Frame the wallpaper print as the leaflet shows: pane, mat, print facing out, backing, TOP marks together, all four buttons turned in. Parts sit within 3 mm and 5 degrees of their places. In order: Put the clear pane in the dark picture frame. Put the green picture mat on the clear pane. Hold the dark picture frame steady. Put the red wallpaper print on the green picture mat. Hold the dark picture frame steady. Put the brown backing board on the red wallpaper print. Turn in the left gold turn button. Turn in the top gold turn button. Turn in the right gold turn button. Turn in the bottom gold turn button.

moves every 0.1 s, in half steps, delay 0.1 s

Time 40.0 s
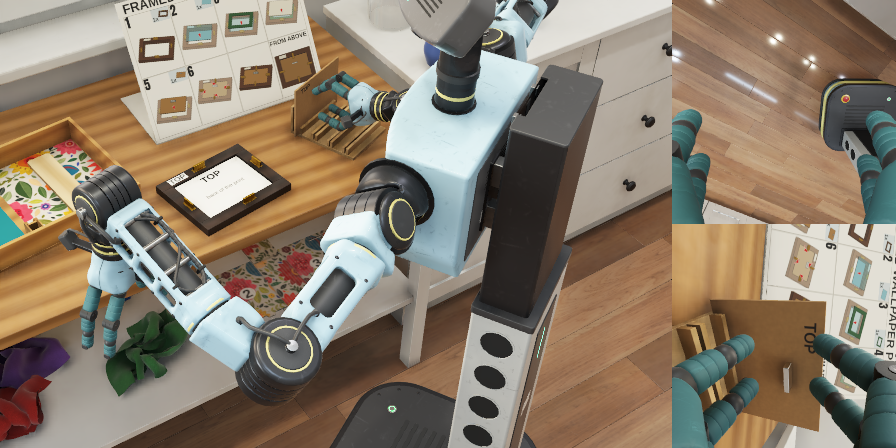C543 R507817690421525556480403516041t519472631i519528631m481528631r481472631e603754685 L432776496500600500544500590112t519566631i519434631m481434631r481566631e489754457

R537518562528496534500
R514520545526496533500
R502516525519498526500
hold
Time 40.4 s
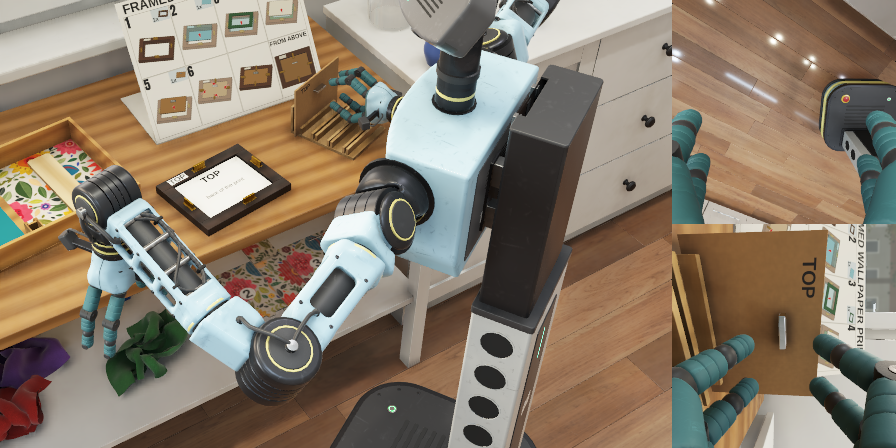C543 R511820699417505556496400503041t519471631i519528631m481528631r481472631e601756686 L432776496500600500544500590112t519566631i519434631m481434631r481566631e489753457

R501502502
hold
hold
hold
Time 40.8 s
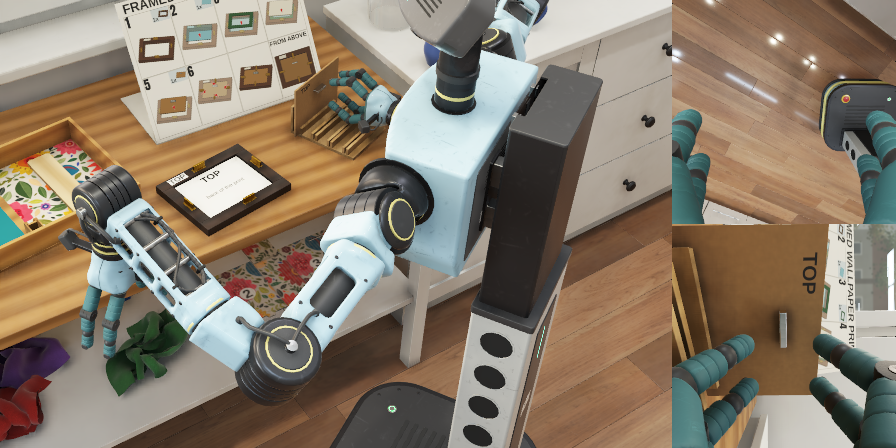C543 R511820699417500556500400500041t519471631i519528631m481528631r481472631e596758687 L432776496500600500544500590112t519566631i519434631m481434631r481566631e489754457

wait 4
R483500511t500505500i500495500m500494500r500505500
R468500520
R463500523t500505500i500495500r500505500
R469500519t500505500i500495500m500494500r500505500
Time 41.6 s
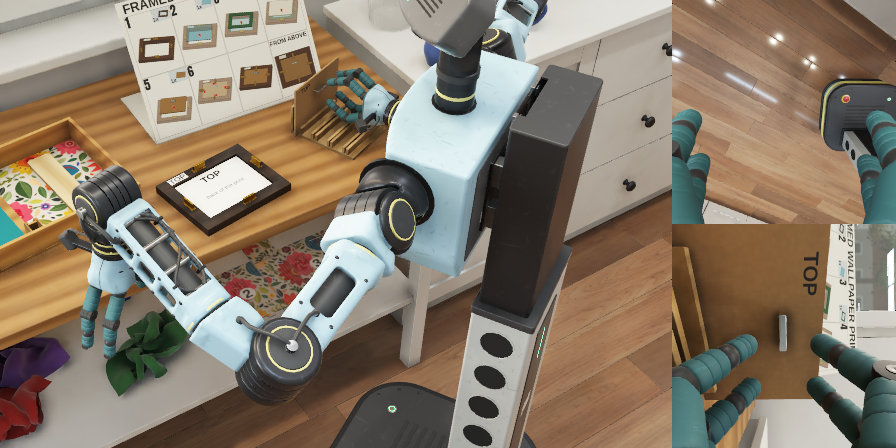C543 R509820701417500556500400500035t519475631i519525631m481524631r481475631e595758688 L432776496500600500544500590112t519566631i519434631m481434631r481566631e489754457

R481500512t500505500i500495500m500494500r500505500e496506500
R490498506t500505500i500495500m500494500r500505500e499508498
Rt500505500i500495500m500494500r500505500
Rt500505500i500495500m500494500r500505500
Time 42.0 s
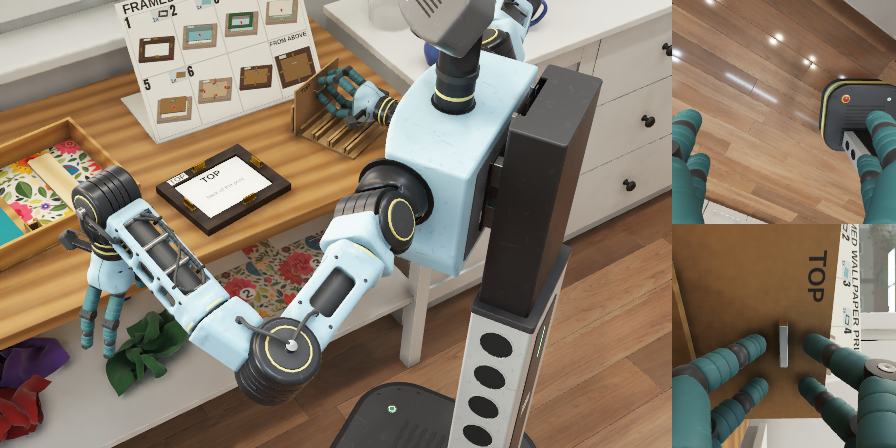C543 R504820703417500556500400500022t519481631i519519631m481517631r481481631e593759688 L432776496500600500544500590112t519566631i519434631m481434631r481566631e489754457

Rt500505500i500495500m500494500r500505500
Rt500505500i500495500m500494500r500505500
Rt500505500i500495500m500494500r500505500
Rt500505500i500495500m500494500r500505500
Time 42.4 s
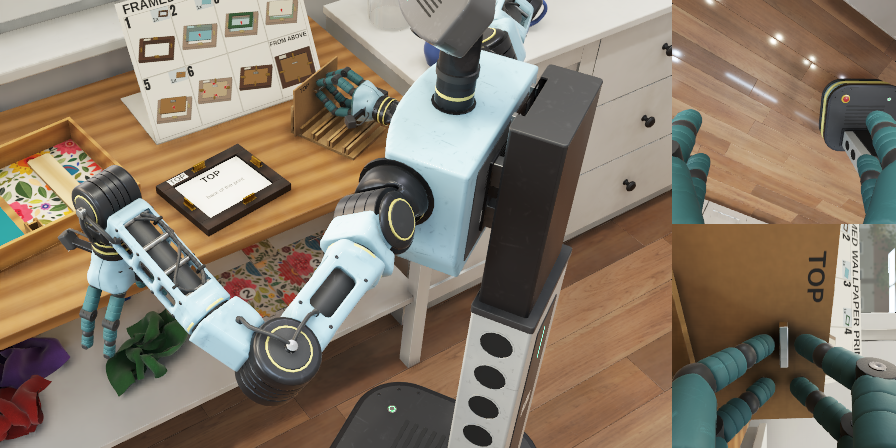C543 R504820703417500556500400500012t519486631i519515631m481511631r481486631e593759688 L432776496500600500544500590112t519566631i519434631m481434631r481566631e489754457

Rt500505500i500495500m500494500r500505500
Rt500505500i500495500r500505500
Rt500499500i500498500r500505500
Ri500500499r500505500
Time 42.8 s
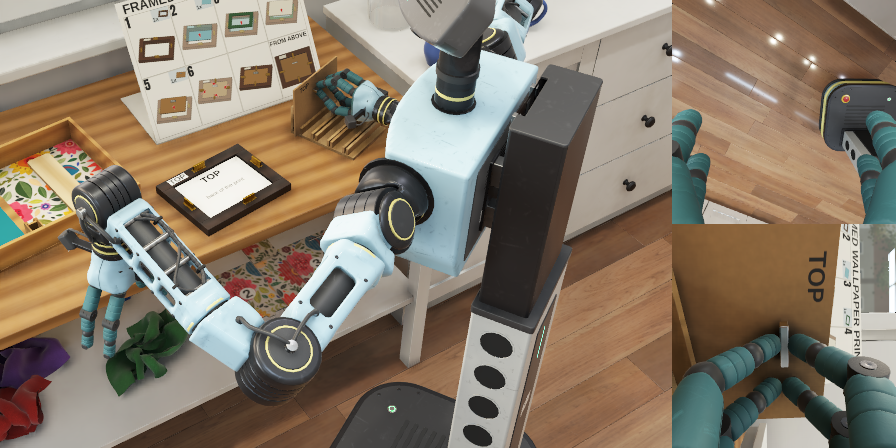C543 R504820703417500556500400500004t519491632i519510631m481505632r481491631e593759688 L432776496500600500544500590112t519566631i519434631m481434631r481566631e489754457

Rt500506497i500492496m500491496r500507497
R503496501t500512495i500485493m500484492r500513493
R503474501t500515493i500480490m500479488r500518489
R502450499
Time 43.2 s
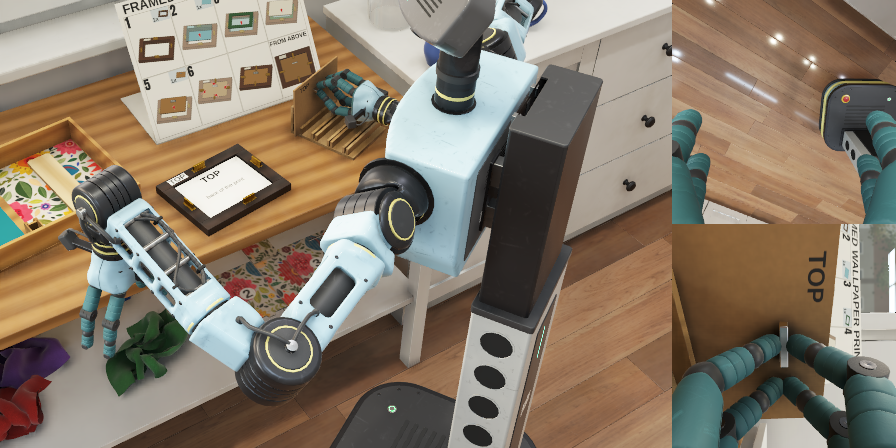C543 R504820704417500556500400500001t519492631i519509631m481504631r481493631e594759688 L432776496500600500544500590112t519566631i519434631m481434631r481566631e489754457

R502426499t500513494
R500414496500500500500
R488422481495502492500
R472436466485502483500
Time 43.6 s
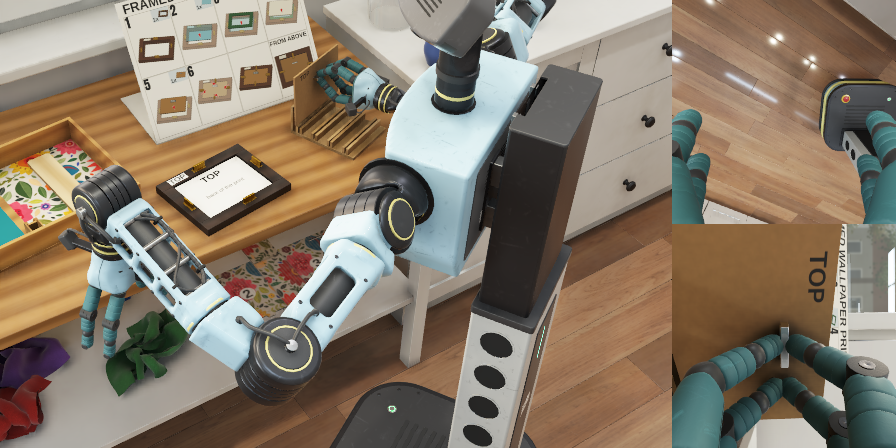C543 R504811703417501556499400501000t519492631i519509631m481504631r481493631e600755686 L432776496500600500544500590112t519566631i519434631m481434631r481566631e489754457

R458464448478502476500
R449488438473502472500
R446504432471502469500
R445510431470502467500
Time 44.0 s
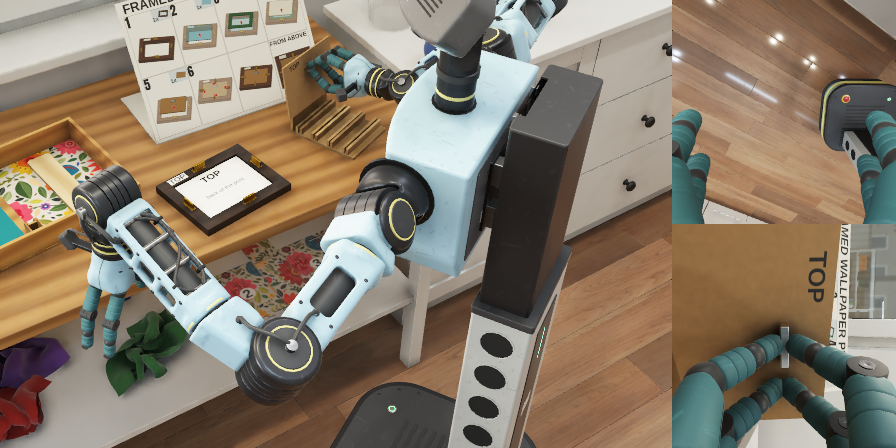C543 R498804697419516557488401511000t519492631i519509631m481504631r481493631e603752685 L432776496500600500544500590112t519566631i519434631m481434631r481566631e489753457

R445514431469502465500
R445514431469502465500
R446516432468502464500
R446516432468502464500
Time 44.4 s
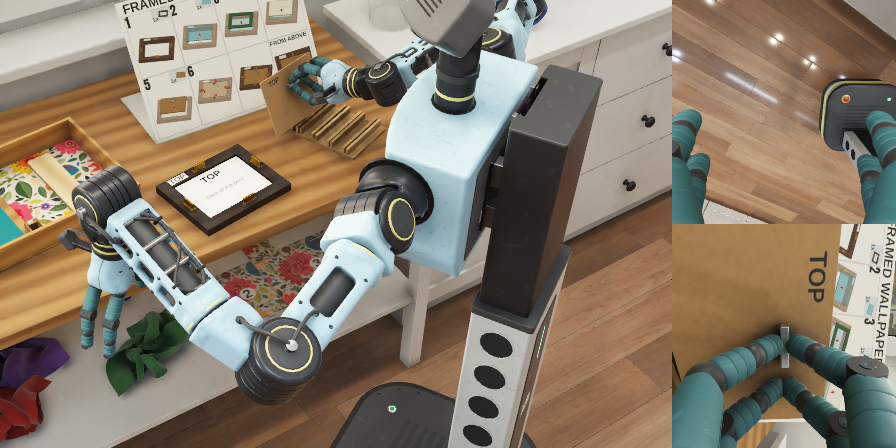C543 R489806686426539554471408527000t519492631i519509631m481504631r481493631e593755689 L432776496500600500544500590112t519566631i519434631m481434631r481566631e489754457

R446518432468502464500e391500514
R446518432467502466500
R446520432469502465500
R447522434469504465500
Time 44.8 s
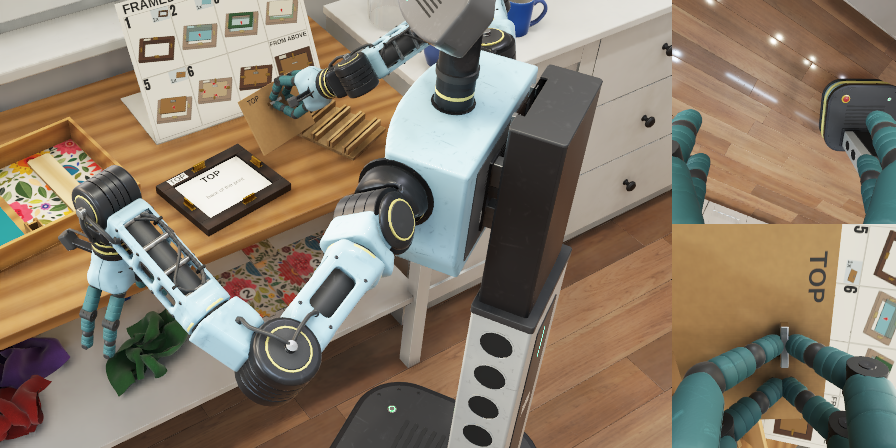C543 R480810676436562546455421542000t519492631i519509631m481504631r481493631e577756691 L432776496500600500544500590112t519566631i519434631m481434631r481566631e489754457

R446522437469504465500
R446524437467504466500
R446526437467504466500
R446528437467504466500e400502468
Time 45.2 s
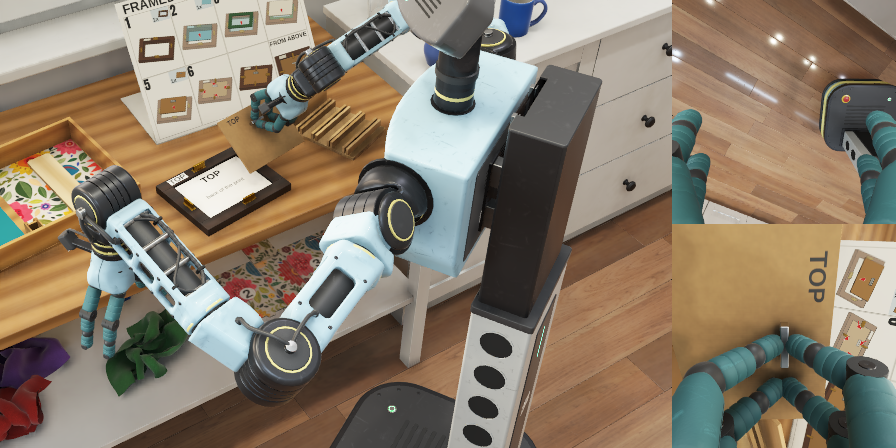C543 R472814665451580536442440555000t519492631i519509631m481504631r481493631e559756690 L432776496500600500544500590112t519566631i519434631m481434631r481566631e489754457

R447530439469504465500e404504463
R447530439467502466500e408504459
R447530439467502466500e411512452
R447530439468504468500
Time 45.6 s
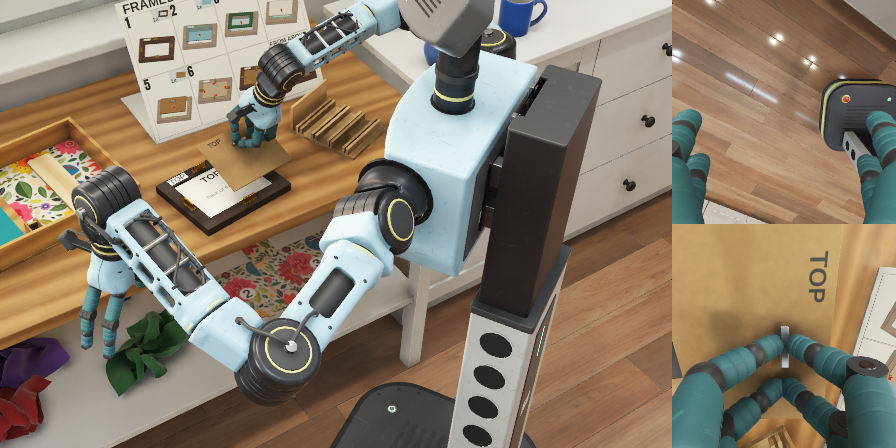C543 R463820655469593522434463565000t519492631i519509630m481504631r481493631e544757685 L432776496500600500544500590112t519566631i519434631m481434631r481566631e489754457

R447530439468504468500
R447532441468504468500
R449530442469504470500
R454528446473502472500
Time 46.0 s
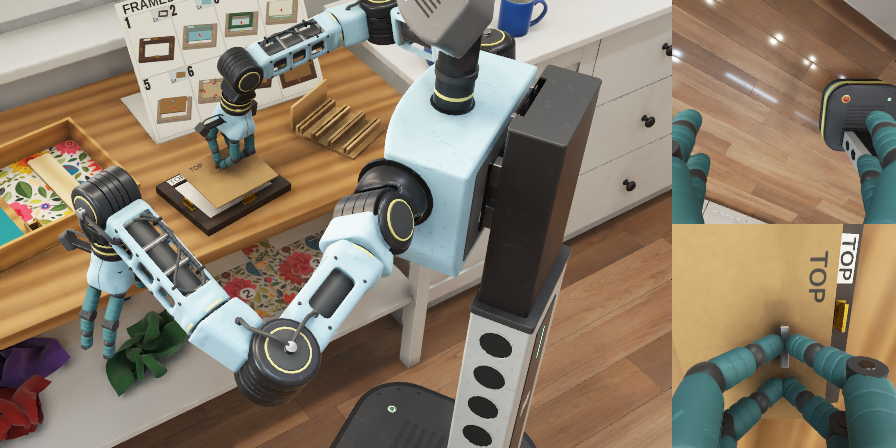C543 R454825645488599505431488571000t519492631i519509630m481504631r481493631e530760675 L432776496500600500544500590112t519566631i519434631m481434631r481566631e489754457

R469518463481502481500
R485510479
hold
R502500499
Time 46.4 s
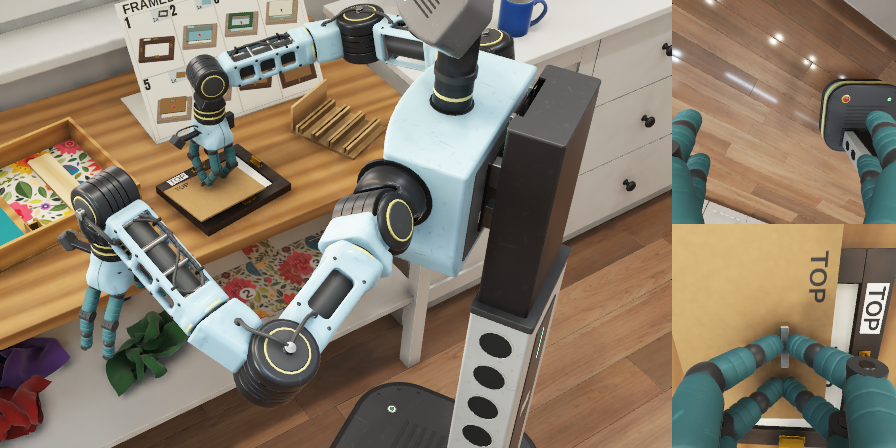C543 R448829638501600493432506573000t519492631i519509630m481504631r481493631e520763665 L432776496500600500544500590112t519566631i519434631m481434631r481566631e489754457

hold
hold
hold
hold
hold
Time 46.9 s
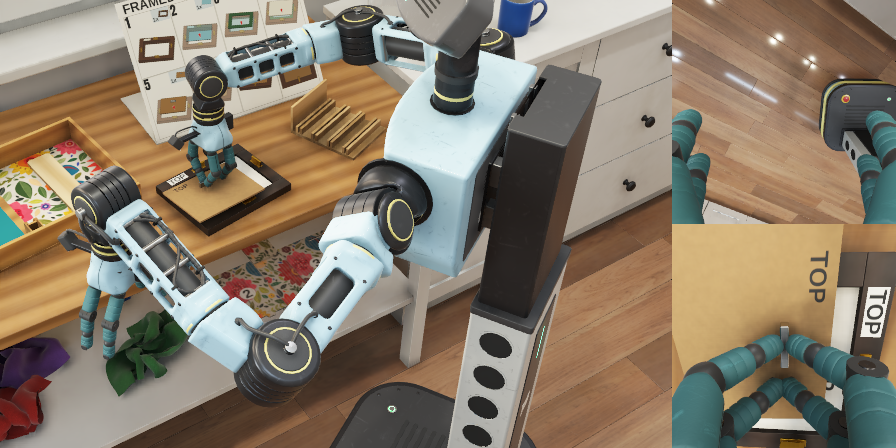C543 R448829638501600493432506573000t519492631i519509630m481504631r481493631e520763664 L432776496500600500544500590112t519566631i519434631m481434631r481566631e489754457

R506498501
hold
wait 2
R506498517499500498500
R511498536496500498500
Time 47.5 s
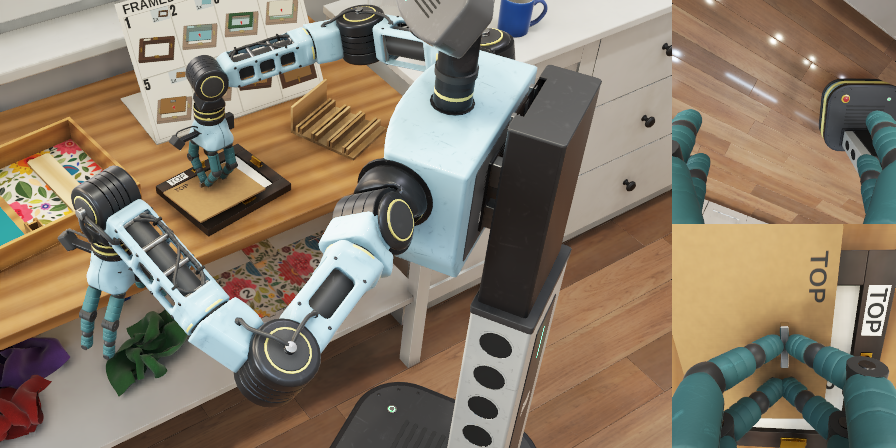C543 R449829638501600493432506573000t519492631i519509630m481504631r481493631e521763665 L432776496500600500544500590112t519566631i519434631m481434631r481566631e489754457

R516498551
R519500557498500497500
R517508550
R513516536499500498500
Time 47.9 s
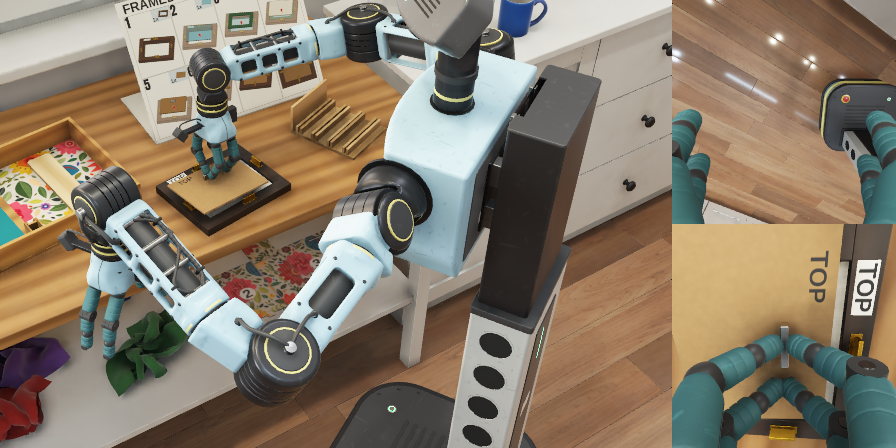C543 R450829644502600491432508573000t519492631i519509630m481504631r481493631e523763667 L432776496500600500544500590112t519566631i519434631m481434631r481566631e489754457

R508524521
R505524508
R503518505
hold
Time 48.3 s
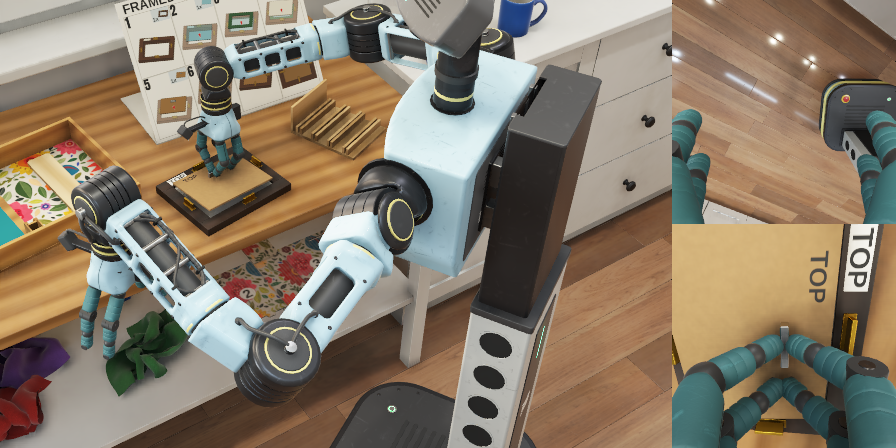C543 R451833649503600491432509572000t519492631i519509630m481504631r481493631e524765668 L432776496500600500544500590112t519566631i519434631m481434631r481566631e489754457

R503504505
R503500508
hold
R502500503503500501500
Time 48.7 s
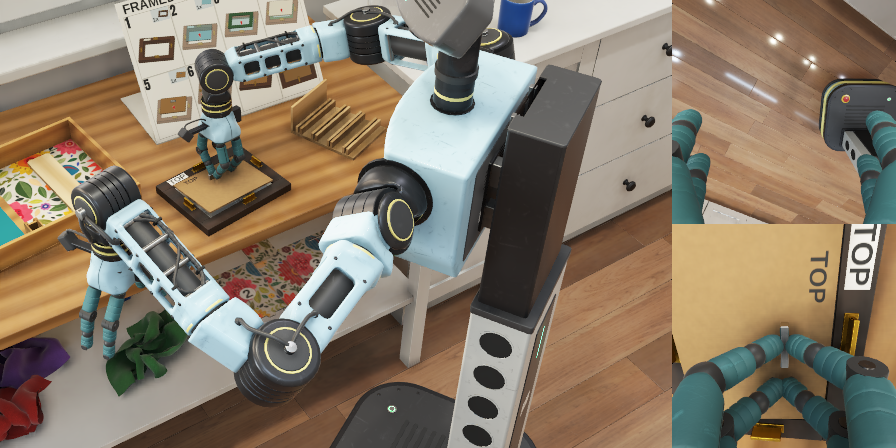C543 R452834649503600491432509573000t519492631i519509630m481504631r481493631e524766668 L432776496500600500544500590112t519566631i519434631m481434631r481566631e489754457

R502502499506500501500
R503506498511500503500e493492497
R503506498511500503500
R503506498511500503500
